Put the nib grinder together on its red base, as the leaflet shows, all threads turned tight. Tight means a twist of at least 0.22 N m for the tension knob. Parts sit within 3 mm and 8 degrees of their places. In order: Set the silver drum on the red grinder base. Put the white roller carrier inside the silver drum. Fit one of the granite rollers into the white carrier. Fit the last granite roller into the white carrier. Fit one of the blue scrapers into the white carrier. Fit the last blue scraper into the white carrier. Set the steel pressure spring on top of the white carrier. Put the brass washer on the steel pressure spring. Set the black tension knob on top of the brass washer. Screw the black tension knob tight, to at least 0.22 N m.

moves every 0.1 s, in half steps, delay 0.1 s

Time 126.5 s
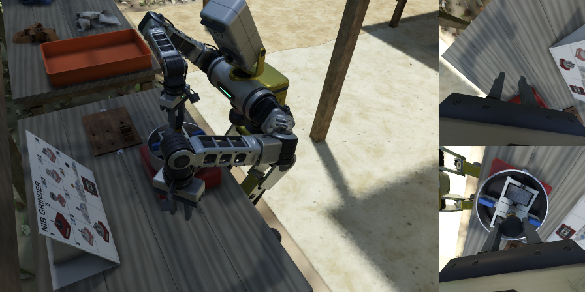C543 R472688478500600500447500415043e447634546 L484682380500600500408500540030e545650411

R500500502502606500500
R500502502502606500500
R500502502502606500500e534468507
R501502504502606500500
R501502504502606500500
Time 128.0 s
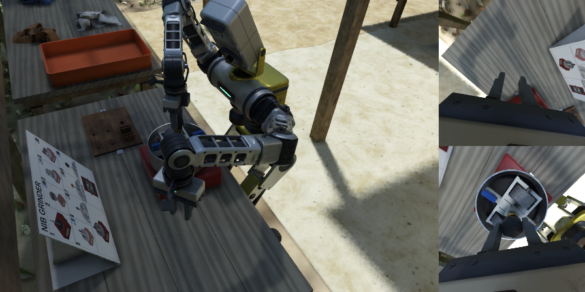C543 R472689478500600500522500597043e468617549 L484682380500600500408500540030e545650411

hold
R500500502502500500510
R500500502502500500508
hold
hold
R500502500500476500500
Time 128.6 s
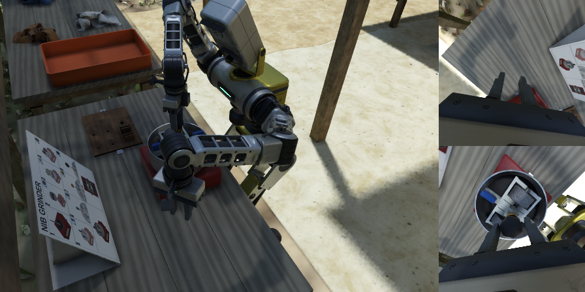C543 R472689479500600500523500597051e468617549 L484682380500600500408500540030e545650411

R500500500500432500500
R500500500500404500500
R500500500500396498500
R500500500500394498500
R500500500498394500500
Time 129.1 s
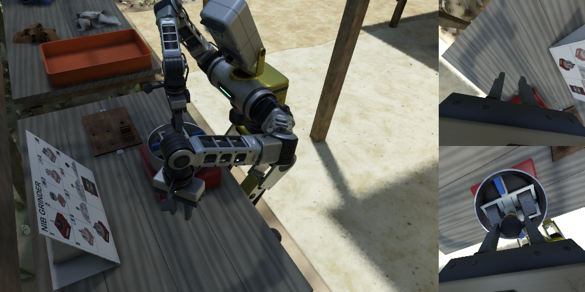C543 R472689479501600501460500592051e459622548 L484682380500600500408500540030e545650411

R500500500498394500500
R500500500500394500500e471526495
R500500500500394500500
R500500500500394500500
R500502500500394500500
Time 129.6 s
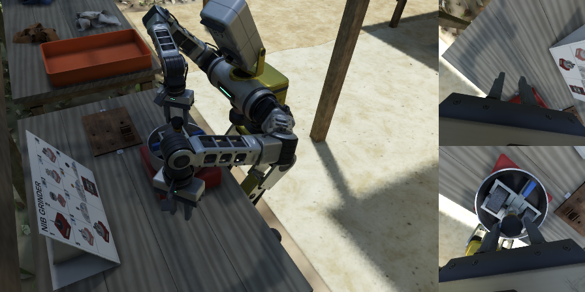C543 R472688478500600500401500515051e450630547 L484682380500600500408500540030e545650411

R500500500500394498500e478528491
R500500500500394498500
R500500500500396500500
R500500500500396500500
R500500500500394500500e486526490
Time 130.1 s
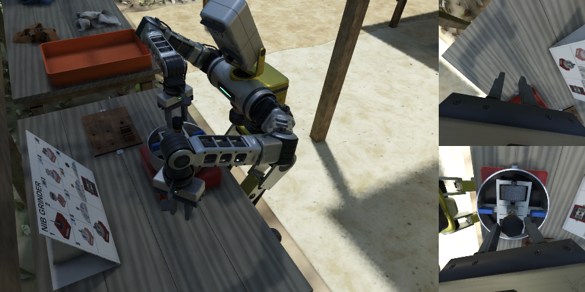C543 R472689479501600500435501424051e443638545 L484682380500600500408500540030e545650411

R500502500500394500500
R500502500500394500500
R500500500500394500500
R500500500500394500500e490524491
R500500500500418500500
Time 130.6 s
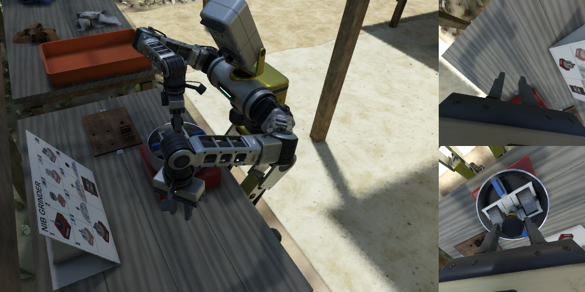C543 R472689479500600500529500404051e439646542 L484682380500600500408500540030e545650411

R500500500500460500500
hold
hold
R500500500500502500485
hold
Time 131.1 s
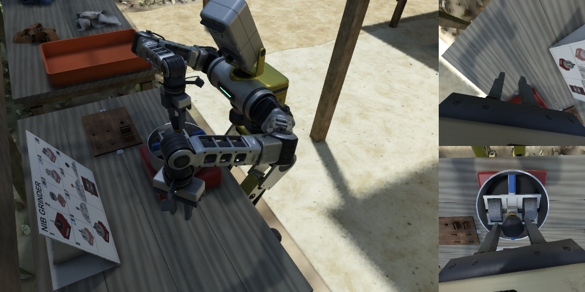C543 R472689479500600500563500422051e438649541 L484682380500600500408500540030e545650411

hold
hold
R498500502500524500500
R498500502500568500493
R498500502502598500504e510472511
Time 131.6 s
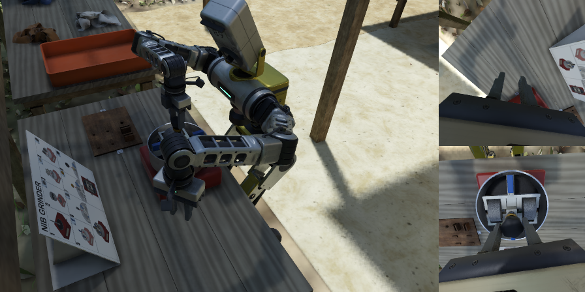C543 R472689478500600500557500418042e439648541 L484682380500600500408500540030e545650411

R498500502502606500500
R498500502500608500500
R498500502502610502500
R498500502502610502500e518468511
R498500502502608500500
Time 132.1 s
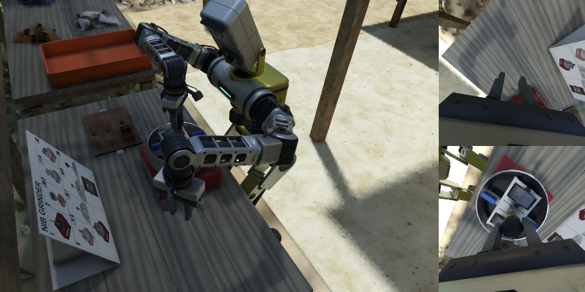C543 R472689478501600500465500407042e441641543 L484682380500600500408500540030e545650411

R498500502502608500500
R499500504502608502500e524466510
R499500504502608502500
R499500504502610500500
R501500504502610500500
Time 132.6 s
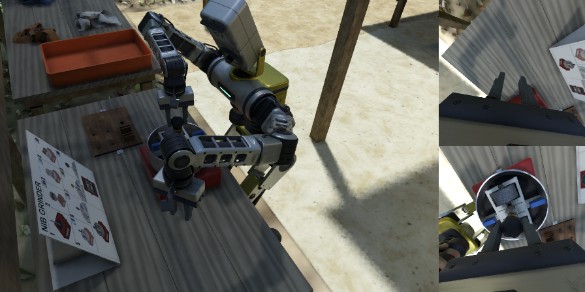C543 R472689478500600500402500480042e447633546 L484682380500600500408500540030e545650411

R501500504502608500500e534466509
R501500504502608500500
R501500504502608500500
R501500504502608500500
R501500504502608500500e543468503
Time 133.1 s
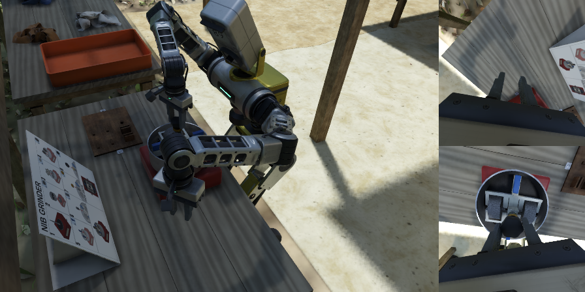C543 R472689478500600499432501573042e455625548 L484682380500600500408500540030e545650411

R501500504502610500500
R501500504502610500500
R500500502502608500500
R500500502502608500500e522490498
R500500502502584500500e500502498
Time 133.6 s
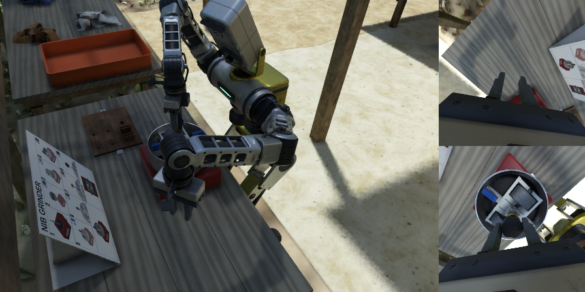C543 R472689478501600499526500596042e467618549 L484682380500600500408500540030e545650411

R500500502502540500500
hold
hold
R500500502502500500510
R500500502502500500509
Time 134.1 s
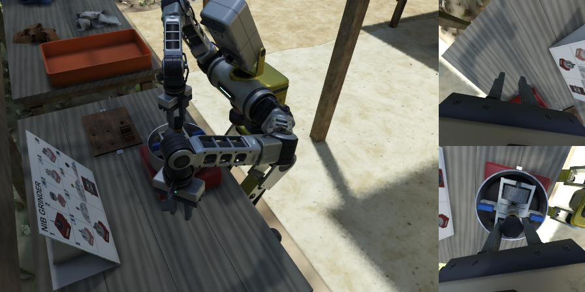C543 R472689478500600499561500580042e467618549 L484682380500600500408500540030e545650411

hold
hold
R500500500500492500500
R500500500500454500500
R500500500500414500500
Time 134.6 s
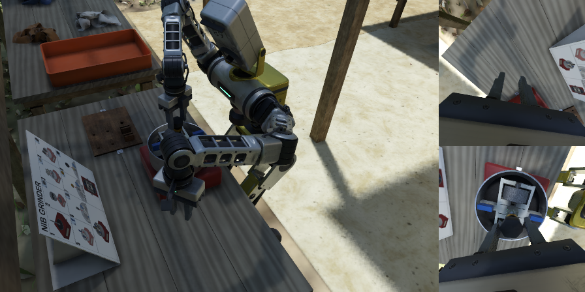C543 R472689478500600500559500581051e467618549 L484682380500600500408500540030e545650411

R500500500500398498500
R500500500500394498500
R500500500500394500500
R500500500498394500500
R500500500498394500500
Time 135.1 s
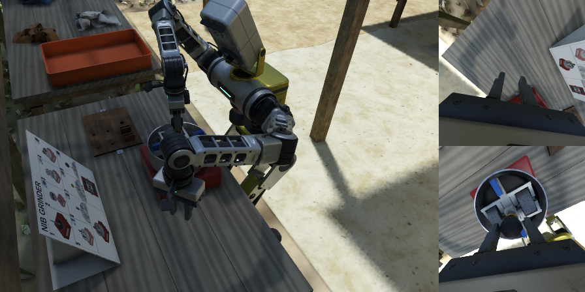C543 R472689479501600501471500596051e455625548 L484682380500600500408500540030e545650411

R500500500500394500500
R500500500500392500500e476526492
R500500500500392500500
R500500500500394500500
R500502500500394498500
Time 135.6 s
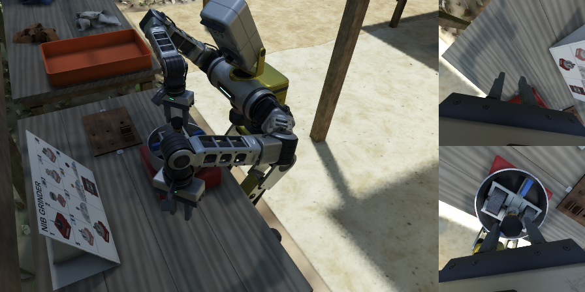C543 R472689479500600500403500525051e447633546 L484682380500600500408500540030e545650411

R500500500500394498500
R500500500500394500500e484526490
R500500500500394500500
R502500500500392500500
R500500500500392500500
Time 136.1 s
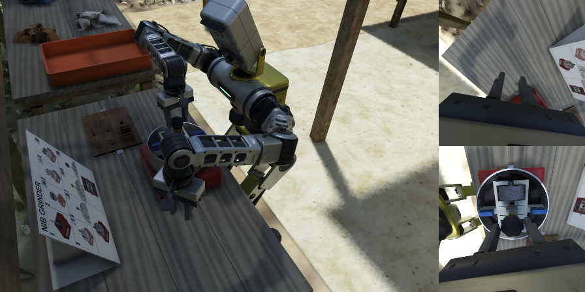C543 R472689479500600500427501431051e441641544 L484682380500600500408500540030e545650411

R500502500500394500500e489524492
R500502500500394500500
R500500500500392498500
R500500500500392498500e495520493
R500500500500402500500e500500500
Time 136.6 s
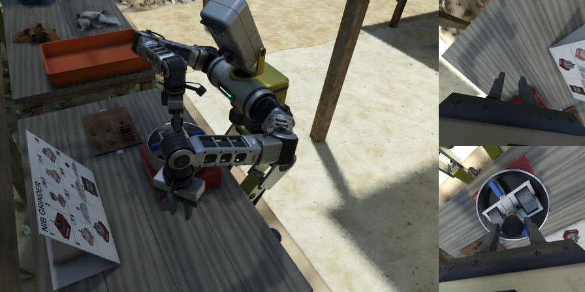C543 R472689479501600500521500402051e438649541 L484682380500600500408500540030e545650411

R500500500500440500500
R500500500500478500500
hold
R500500500500500500485
hold
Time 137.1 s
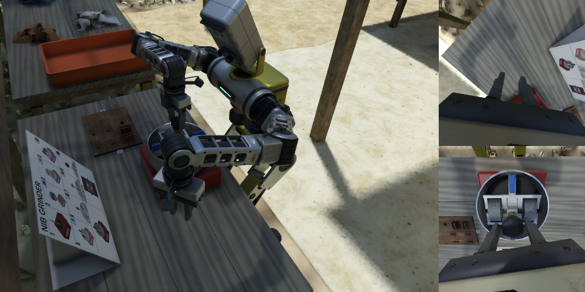C543 R472689478501600500564500423051e438650540 L484682380500600500408500540030e545650411

hold
hold
R498500502500508500492
R498500502500546500500
R498500502500586502500e510472511
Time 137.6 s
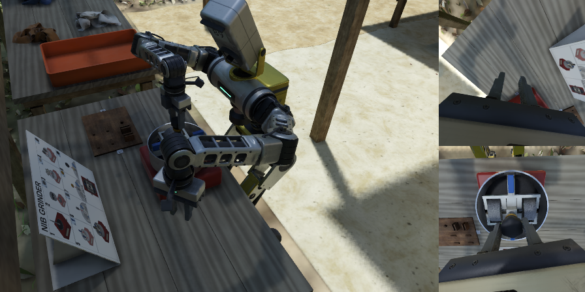C543 R472689478501600500559500419043e438650540 L484682380500600500408500540030e545650411

R498500502502604502500
R498500502502608500500
R498500502502610500500
R498500502502610502500e518466511
R498500502502608502500
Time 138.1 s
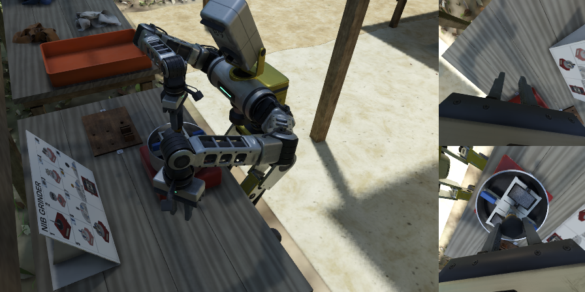C543 R472689478501600500466500406043e441643543 L484682380500600500408500540030e545650411

R498500502502608500500
R498500502502608500500
R499500504502608500500e524466510
R501500504502608500500
R501500504502610500500
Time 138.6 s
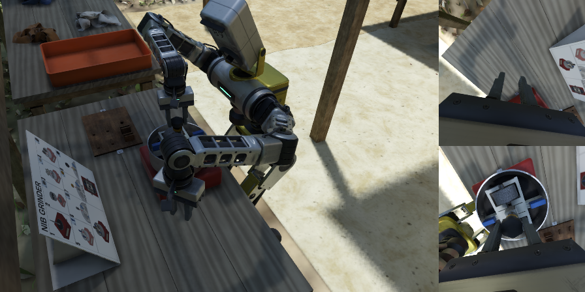C543 R472689478500600499402500479043e446634546 L484682380500600500408500540030e545650411

R501500504502610500500
R501500504502608500500e534468507
R501500504502608500500
R501500504502608500500
R501500504502608500500
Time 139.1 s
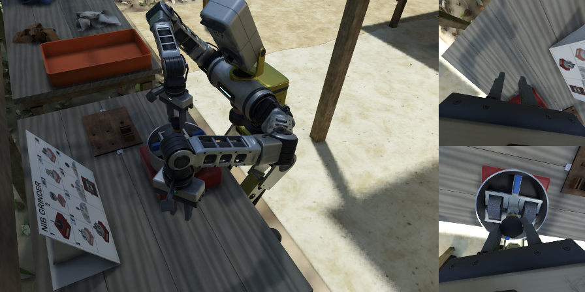C543 R472689478500600500431500572043e454626548 L484682380500600500408500540030e545650411

R501500504502608500500e543470503
R501500504502608500500
R501500504502610500500
R500500502502610500500
R500500502502600500500e518490499
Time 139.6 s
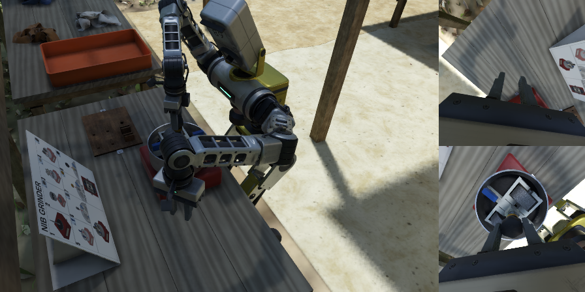C543 R472689478500600500525500597043e465619549 L484682380500600500408500540030e545650411

R500500502502562500500
R500500502502522500500
hold
hold
R500500502502500500510
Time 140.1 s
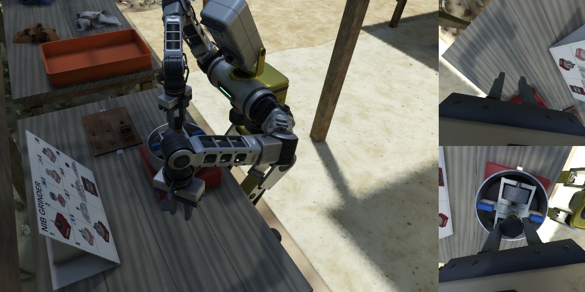C543 R472689478500600500559500581043e468617548 L484682380500600500408500540030e545650411

R500500502502500500509
hold
hold
R500500500500476498500
R500500500500434498500
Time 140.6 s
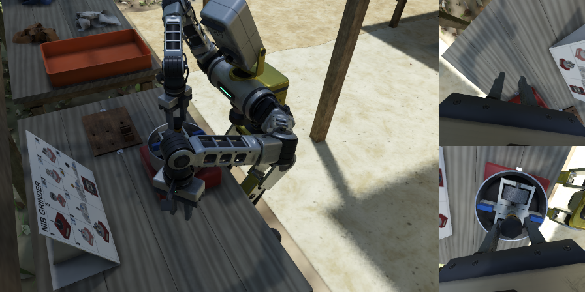C543 R472689478500600501557499582052e468617548 L484682380500600500408500540030e545650411

R500500500500404500500
R500500500498394500500
R500500500498394500500
R500500500500394500500
R500500500500394500500
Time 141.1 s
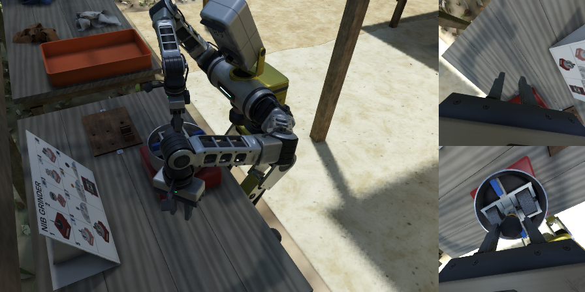C543 R472689479500600500470500595052e457623548 L484682380500600500408500540030e545650411

R500500500500394500500
R500500500500394500500
R500500500500396498500e475528494
R500500500500396498500
R500500500500394500500
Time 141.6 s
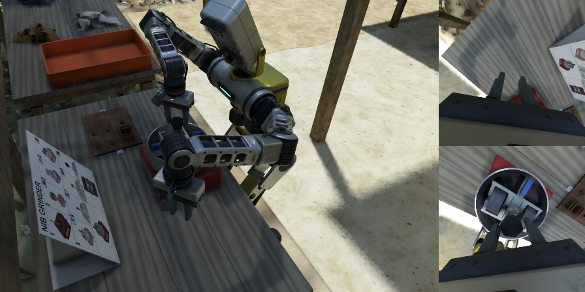C543 R472689479501600500403501526052e448632546 L484682380500600500408500540030e545650411

R500500500500394500500
R500500500500394500500
R500500500498394500500e485526492
R500502500500394498500
R500500500500394500500
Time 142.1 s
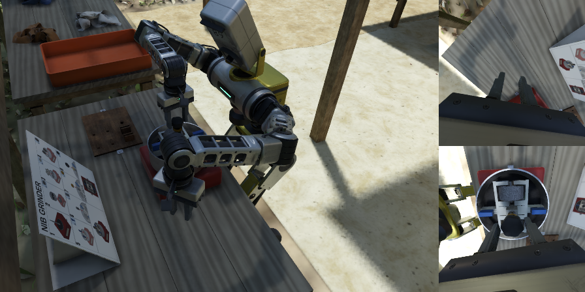C543 R472689479500600500427500431052e442640544 L484682380500600500408500540030e545650411

R500500500500394500500
R500500500500394500500e490522489
R500502500500394500500
R500502500500394500500
R500500500500394500500e495516495
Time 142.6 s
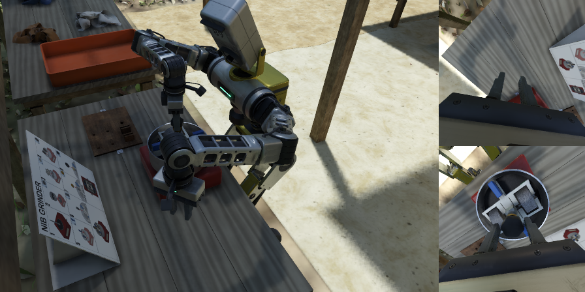C543 R472689479500600500519500402052e439648541 L484682380500600500408500540030e545650411

R500500500500418500500e502494502
R500500500500460500500
hold
hold
R500500500500500500485
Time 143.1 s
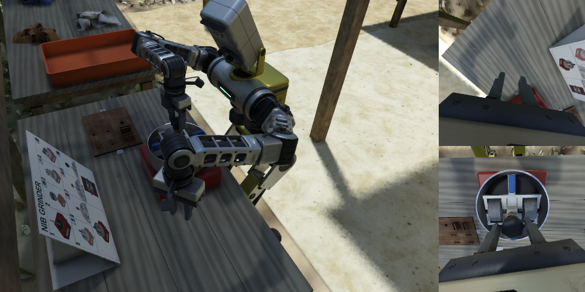C543 R472689478500600500563500422052e438649541 L484682380500600500408500540030e545650411

hold
hold
hold
R498500502502526500493
R498500502502568500500
R498500502500598500500e510472513
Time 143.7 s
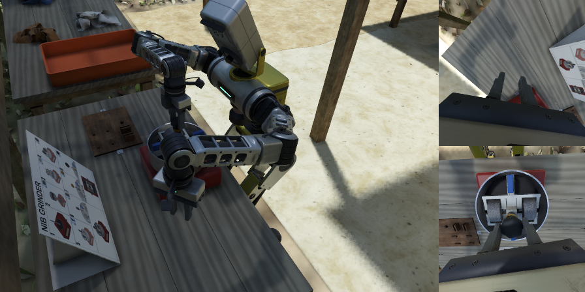C543 R472689478501600500557500418042e438649541 L484682380500600500408500540030e545650411

R498500502500608500500
R498500502502608500500
R498500502502608502500
R498500502502608502500e520466511
R498500502502608502500
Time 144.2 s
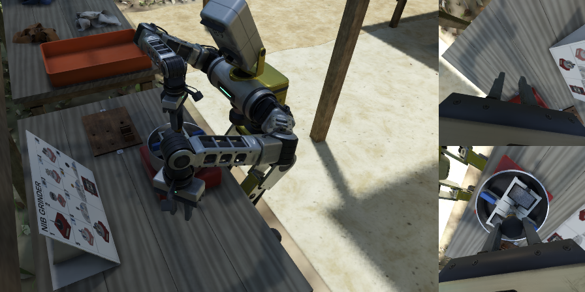C543 R472689478501600500465500406042e441642544 L484682380500600500408500540030e545650411

R499500504502610500500
R499500504502610500500
R499500504502608500500e526466508
R499500504504608499500
R501500504504610499500
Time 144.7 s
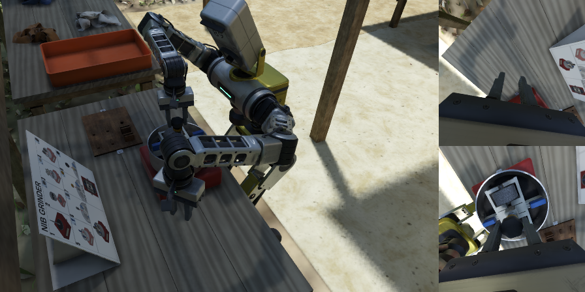C543 R472689478500600499402500480042e447633546 L484682380500600500408500540030e545650411

R501500504502610500500
R501500504502608500500e535466506
R501500504502608500500
R501500504502608500500
R501500504502608500504
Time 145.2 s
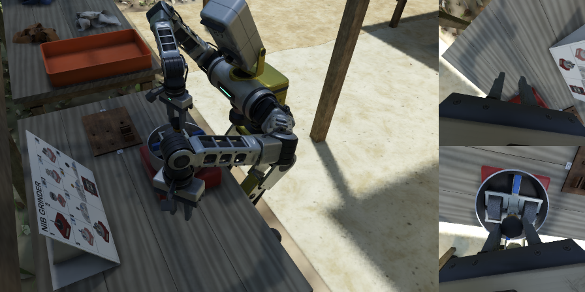C543 R472689478500600499432501573042e455625548 L484682380500600500408500540030e545650411

R501500504502608500500
R501500504502608500500e551472500
R500500502502610500500e546476498
R500500502502610500500e522490498
R500500502502584502500e502500498
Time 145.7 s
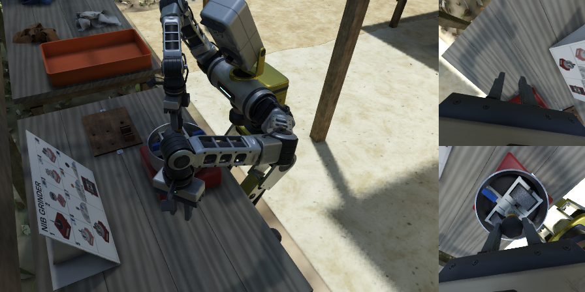C543 R472689478501600499527501596042e466618549 L484682380500600500408500540030e545650411

R500500502502540500500
hold
hold
R500498502502500500510
R500498502502500500509
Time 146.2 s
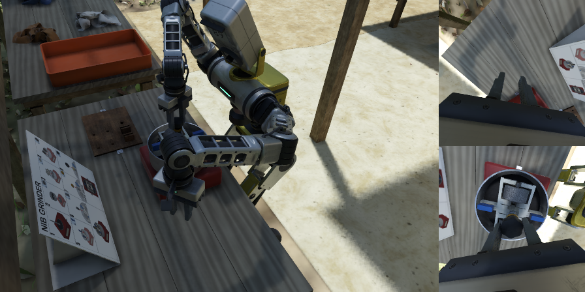C543 R472689478500600499561500579042e467618549 L484682380500600500408500540030e545650411

hold
hold
R500502500500492500500
R500502500500454500500
R500500500500414500500
